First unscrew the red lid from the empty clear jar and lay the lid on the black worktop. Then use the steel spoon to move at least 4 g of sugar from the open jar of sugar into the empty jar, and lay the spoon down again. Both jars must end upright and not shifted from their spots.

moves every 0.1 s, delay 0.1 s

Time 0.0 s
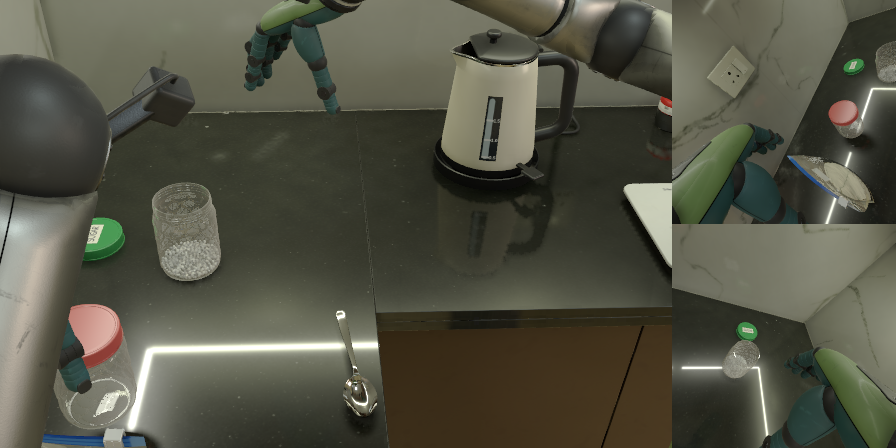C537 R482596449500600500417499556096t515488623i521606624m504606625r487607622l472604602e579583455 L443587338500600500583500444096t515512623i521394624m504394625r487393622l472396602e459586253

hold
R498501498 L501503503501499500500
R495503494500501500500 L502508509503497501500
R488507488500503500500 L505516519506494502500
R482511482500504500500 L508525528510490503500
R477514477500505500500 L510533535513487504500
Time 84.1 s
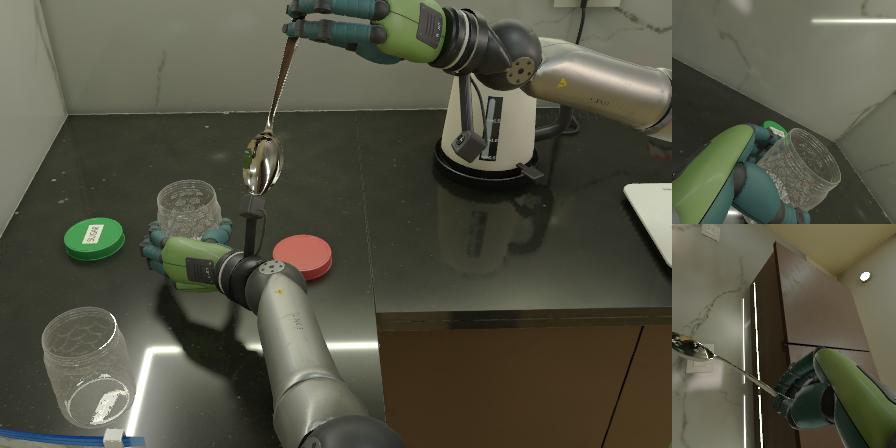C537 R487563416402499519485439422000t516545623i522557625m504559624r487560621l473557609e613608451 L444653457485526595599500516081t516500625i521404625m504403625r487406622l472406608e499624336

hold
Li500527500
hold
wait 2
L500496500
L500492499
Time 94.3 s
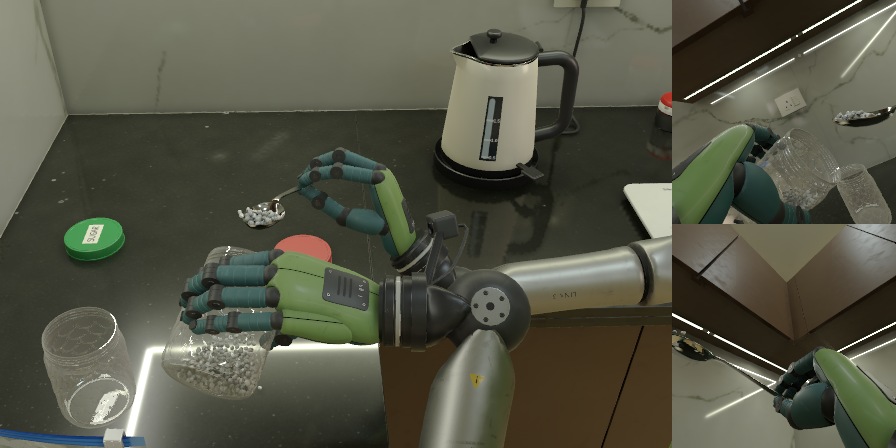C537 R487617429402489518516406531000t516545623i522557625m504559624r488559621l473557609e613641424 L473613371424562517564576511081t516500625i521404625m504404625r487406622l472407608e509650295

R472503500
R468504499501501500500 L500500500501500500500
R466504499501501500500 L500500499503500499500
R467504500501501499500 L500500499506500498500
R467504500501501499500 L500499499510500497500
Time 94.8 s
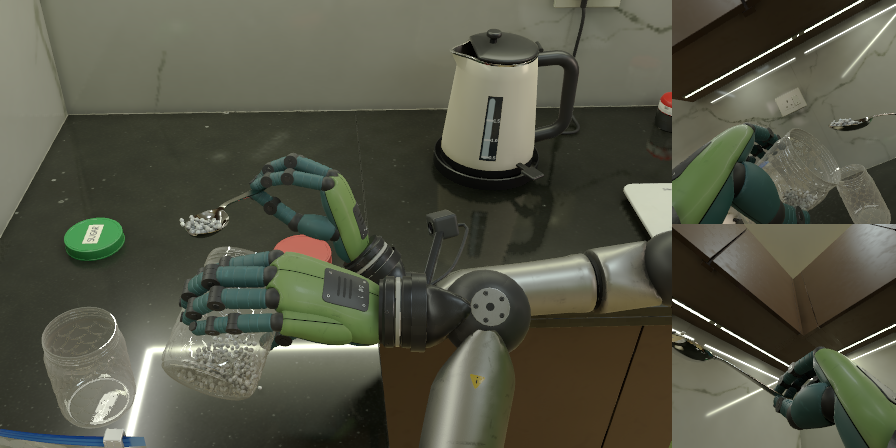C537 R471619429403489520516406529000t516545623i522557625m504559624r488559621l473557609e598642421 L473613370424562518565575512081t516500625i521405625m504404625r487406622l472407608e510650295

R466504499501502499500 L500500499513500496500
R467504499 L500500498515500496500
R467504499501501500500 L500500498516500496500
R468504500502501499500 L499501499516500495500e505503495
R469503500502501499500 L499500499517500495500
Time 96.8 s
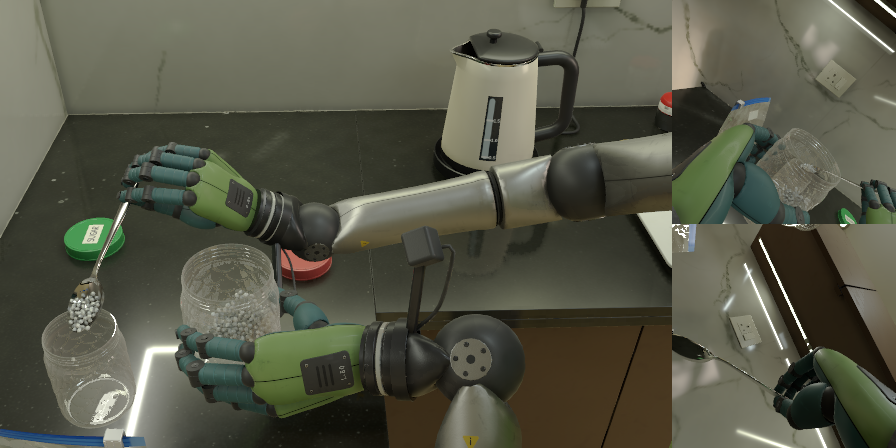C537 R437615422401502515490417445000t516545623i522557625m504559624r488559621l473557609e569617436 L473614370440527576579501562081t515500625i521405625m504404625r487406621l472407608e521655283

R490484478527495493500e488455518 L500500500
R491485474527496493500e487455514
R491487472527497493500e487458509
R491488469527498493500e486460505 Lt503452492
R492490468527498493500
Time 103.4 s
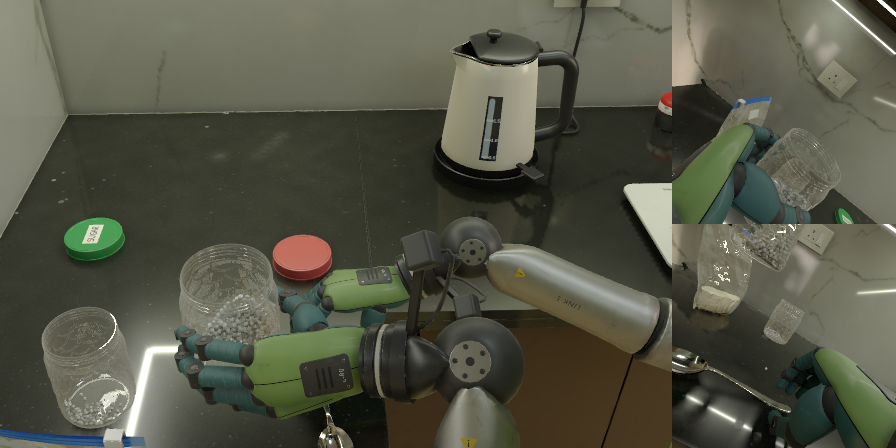C537 R491664407458589482410456497028t516525623i521568625m504569625r488569621l473572609e611654396 L473614370440525576579500562081t516500625i521404625m504404625r487406621l472407608e519655283

hold
hold
Rt498487502
hold
Rt498486502
Rt498486502
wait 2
R501504500
R502500500
R503493501t498486501 L500500501
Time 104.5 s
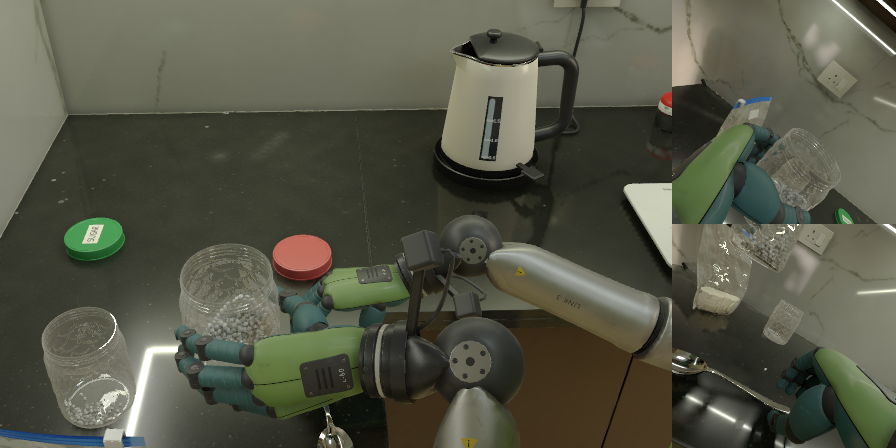C537 R491663407458589482410457497029t515525625i521568625m504569625r488569621l473572609e611654396 L473614370440525576579500562081t516500625i521404625m504404625r487406621l472407608e519655283

R505487503t498487500i500503500m500502500r500503500l500502500e499501497 L499501503
R510479508t500490499i500508500m500508500r500508500l500508500 L497504509500502500500
R516475513t501496499i500513500m500513500r500513500l500513500 L494507516500503500500e485496504
R523475521t502495499i500516500m500516500r500515500l500516499 L490510526500504500500e474492507
R528476526t501492499i500517500m500517500r500517500l500514498 L487513533500506500500e478492511
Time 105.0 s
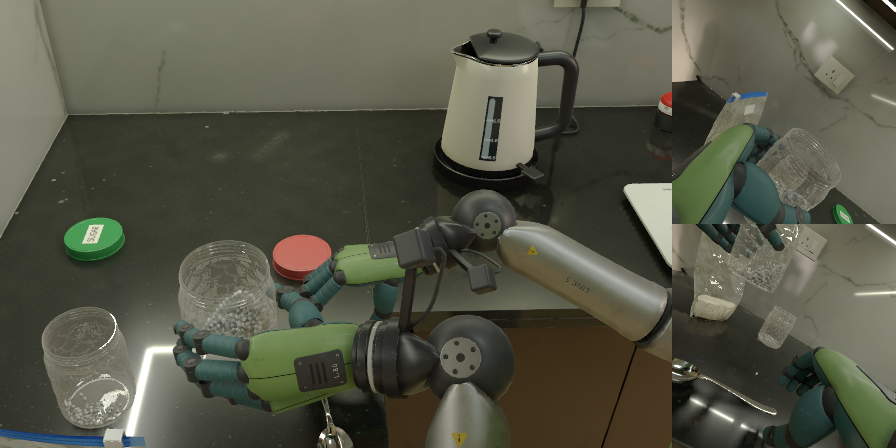C537 R496655411458589482410457497053t514508625i521576625m504577625r488577621l472580610e612653398 L472615374442525578580500560081t516500625i521404625m504404625r487406621l472407608e517654284

R532476529t501487500i500516500m500517500r500515500l500513496 L487515538500507500500e486494514
R533476530t500485499i500514500m500517500r500514500l500512494 L486516540500507500500e489495516
R533476532t500488498i500510499m500513499r500513500l500509495 L485517541500508500500e490494518
R534477532i500507498r500510500l499506497 L485517541499508500500e490493518
R534477531i500504499m500503500r500505500l499505497 L485516540499507500500e489492520
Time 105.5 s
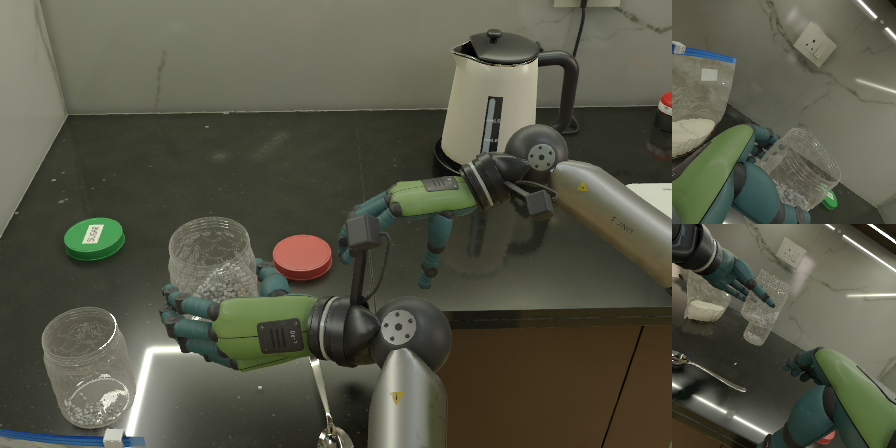C537 R513642426458589482410457497096t515491624i521602625m504603625r488602622l473599605e624647409 L464623395452525584587501549081t516500625i521404625m504404625r487406621l472407608e508650291

R533477530 L485516541500507500500e490491521
R529480527 L485517541500508500500e490491522
R524483523 L485517542500508500500e490489523
R516488516 L485517542500508500500e491488525
R509493509 L486516541500507500500e492487526
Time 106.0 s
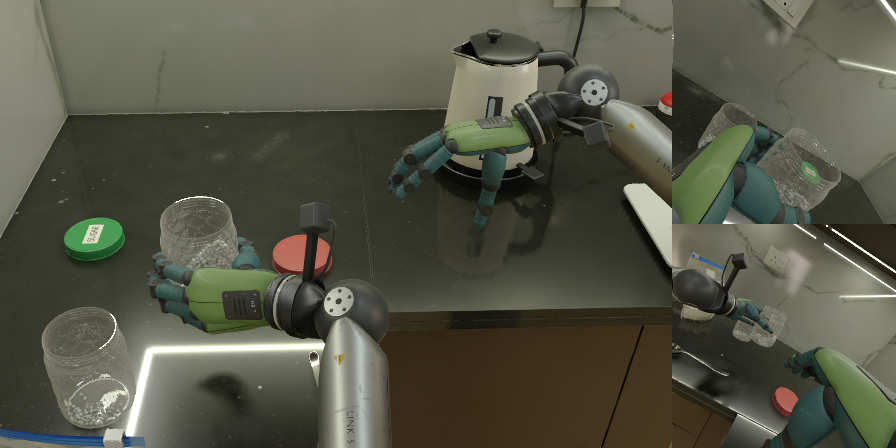C537 R529630441458589482410457497096t515488623i521606624m504606625r488607622l473601604e634640417 L456633418464525590593501537081t516500625i521404625m504404625r487406621l472407608e502645303

R504497504 L485516541499507500500
L485516541499507500500
L485517541500508500500e493480531
R500500500 L486516540500508500500e486473531
L487514536499506500500e483468530
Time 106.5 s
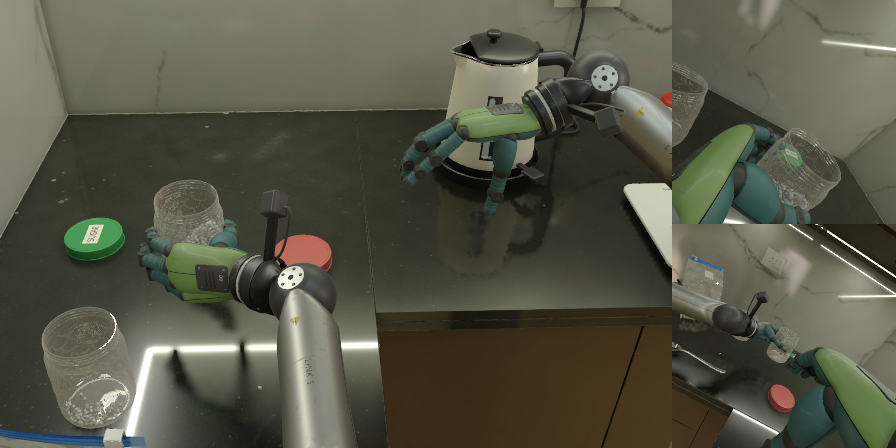C537 R532628444458589482410457497096t515488623i521606624m504606625r488607622l473601604e635639418 L448642440476525594597502524081t516500625i521404625m504404625r487406621l472407608e498637319

L489511529499505500500e487469529
L492508521e494477522
L496505513500502500500e498485515
L498502506
hold
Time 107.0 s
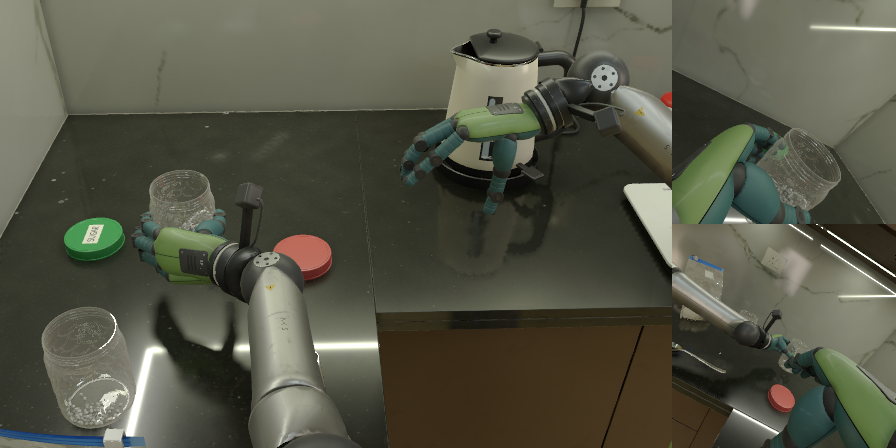C537 R532628444458589482410457497096t515488623i521606624m504606625r488607622l473601604e635639418 L443647455484525595599502516081t516500625i521404625m504404625r487406621l472407608e493623332

hold
hold
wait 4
Lt500451492i499526500r501507500
hold
hold
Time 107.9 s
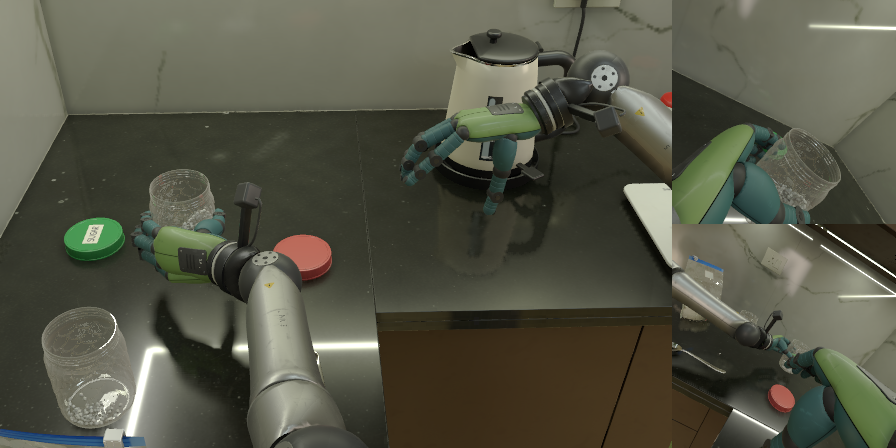C537 R532628444458589482410457497096t515488623i521606624m504606625r488607622l472602604e635639418 L443647455484526595599502516081t515500625i521404625m504404625r487406621l472407608e493622332

hold
hold
hold
hold
hold
Lt502451492
hold
hold
hold
hold
hold
Lt503451492
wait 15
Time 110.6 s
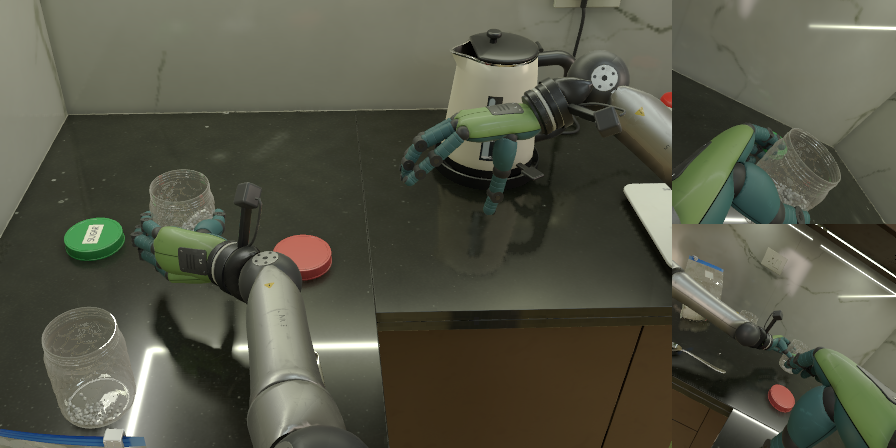C537 R532628444458589482410457497096t515488623i521606624m504606625r488607622l472603603e635639418 L443647455484526595599502516081t516500625i520404625m504404625r487406621l472407608e493622332

L501503500
L501506500
L501509500
L500511500e509505503
L501510500e511507502
L501507500e508505501
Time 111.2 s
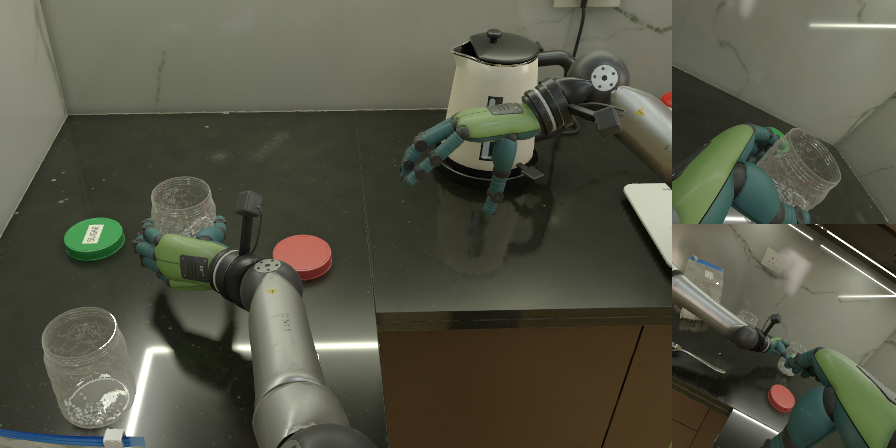C537 R532628444458589482410457497096t515488623i521606624m504606625r488607622l472603603e635639418 L443651455484526595599502516081t516500625i520404625m504404625r487406621l472407608e495623334

Le504503500
L500501500t502463497i499519501m501510500r500506501l500501501
Lt500487501i500506501m500503500r500502500l500500501
Lt499500500i500499500m500499500r500499500l500499500
Lt499501500i500499500m500499500r500498500
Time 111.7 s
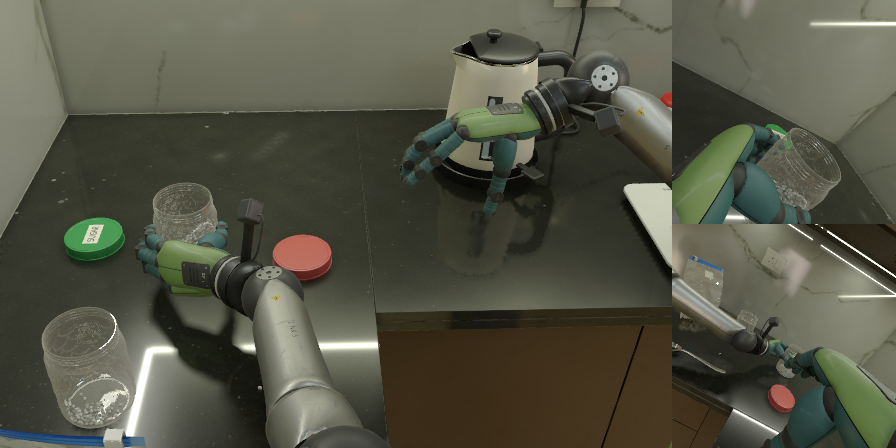C537 R532628444458589482410457497096t515488623i521606624m504606625r488607622l472603603e635639418 L443653455484526595599502516082t516501625i520404625m504403625r487406621l472407608e498625334

Lt499501500i500498500m500498500r500498500l500497499
Lt500501500i500498500m500497500r500497500l500497499
Lt500505500i500498501m500495500r500493500l500494497
Lt500508499i500494499m500493500r500493500l500491496
Li500494499r500493500l500490495
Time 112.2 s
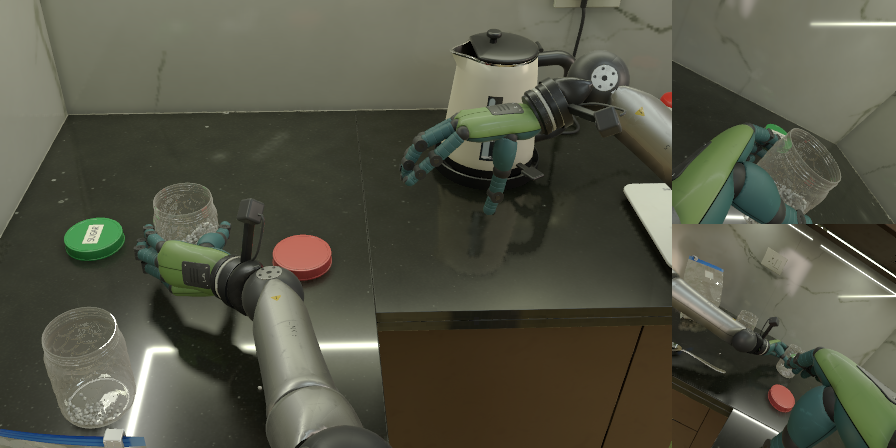C537 R532628444458589482410457497096t515488623i521606624m504606625r488607622l472603603e635639418 L443653455484525595599502516093t516507624i521399626m504398625r487399621l472403606e498625334

Lt500504499r500495500l500493496
hold
Ll500499500
hold
hold
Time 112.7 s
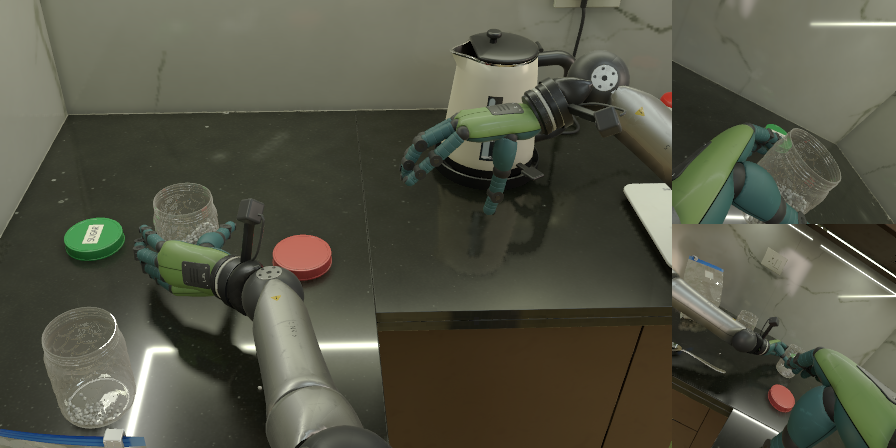C537 R532628444458589482410457497096t515488623i521606624m504606625r488607622l472603603e635639418 L443653455484525595599502516096t516512623i521394624m504394625r487393621l472395602e498625334

Lt499500500
hold
L501500499
L502499497
L503498493e493505488
L504497483
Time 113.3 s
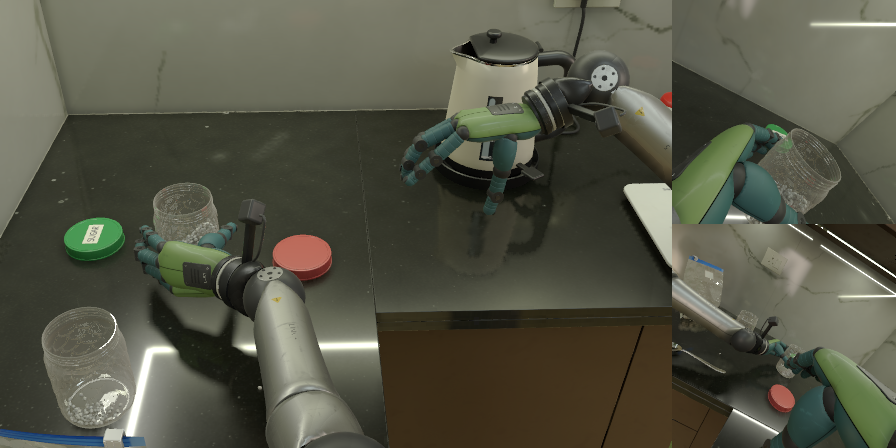C537 R532628444458589482410457497096t515488623i521606624m504606625r488607622l472603603e635639418 L444652454484525595599502516096t515512623i521394624m504394625r487393621l473397603e497625333

R500500500 L505496473
L506494467
L508490465500501500500
L512483467
L518476471e491508467
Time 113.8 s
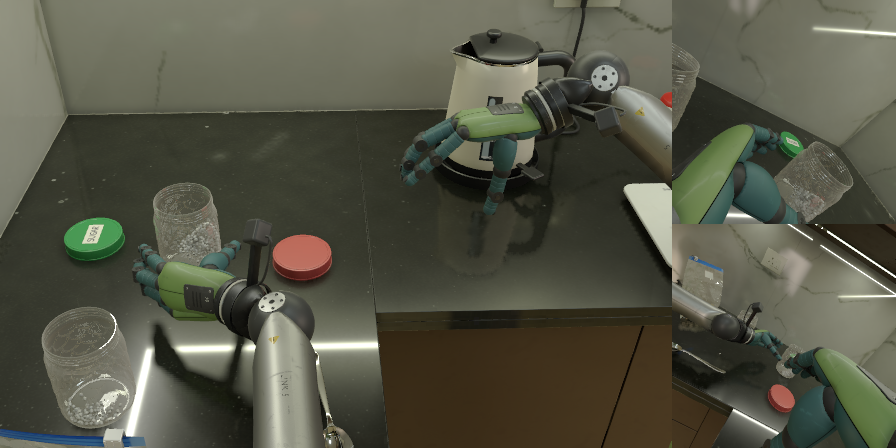C537 R532628444458589482410457497096t515488623i521606624m504606625r488607622l472603603e635639418 L448648438484526595599502516096t515512623i521394624m504394625r487393621l473397603e492634315

L524468476e492504474
L527463479e494503480
L527462481e496502485
L525464483e497501490
L519473487e498500494
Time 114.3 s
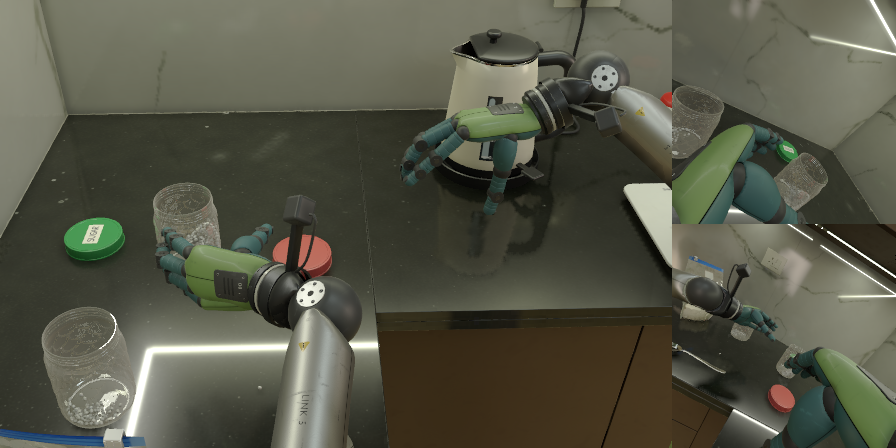C537 R532628444458589482410457497096t515488623i521606624m504606625r488607622l472603603e635639418 L461630425485526595599502515096t515512623i521394624m504394625r487393621l473397603e489637301

L512483492
L505492497
hold
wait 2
L501500500
hold
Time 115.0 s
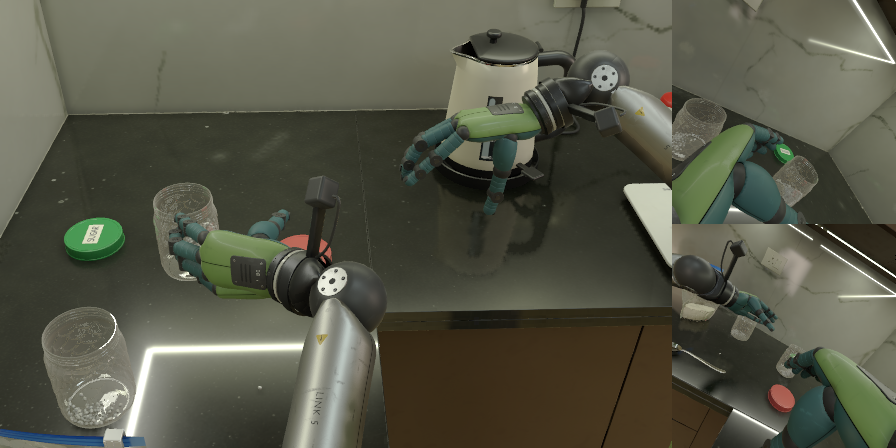C537 R532628444458589482410457497096t515488623i521606624m504606625r488607622l472603603e635639418 L465624422485526595599502515096t515512623i521394624m504394625r487393621l473397603e488637300

hold
hold
hold
hold
hold
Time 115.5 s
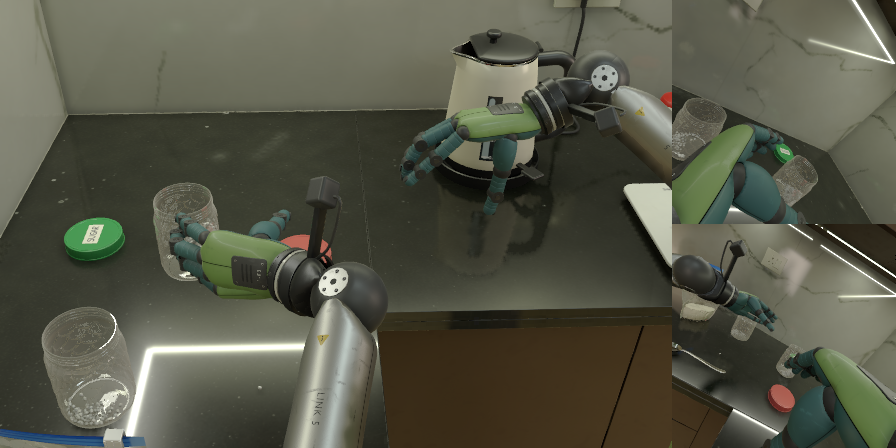C537 R532628444458589482410457497096t515488623i521606624m504606625r488607622l472603603e635639418 L466624422485526595599502515096t515512623i521394624m504394625r487393621l473397603e488637300

hold
hold
hold
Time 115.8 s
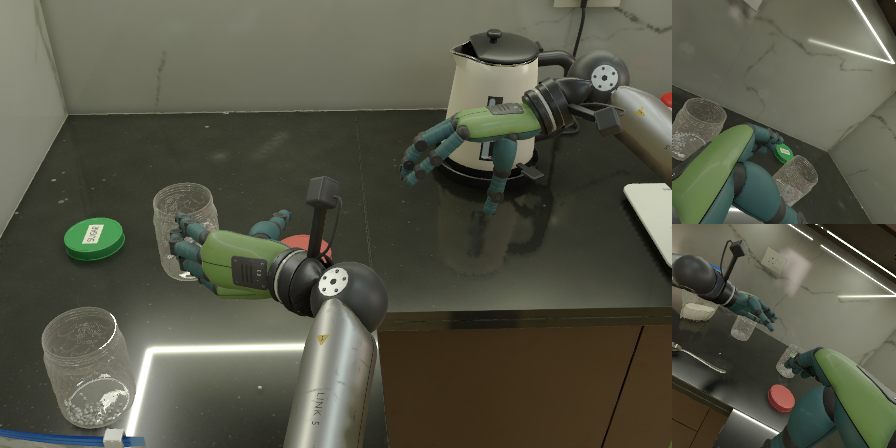C537 R532628444458589482410457497096t515488623i521606624m504606625r488607622l472603603e635639418 L466624422485526595599502515096t515512623i521394624m504394625r487393621l473397603e488637300

hold
hold
hold
hold
hold
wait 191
done
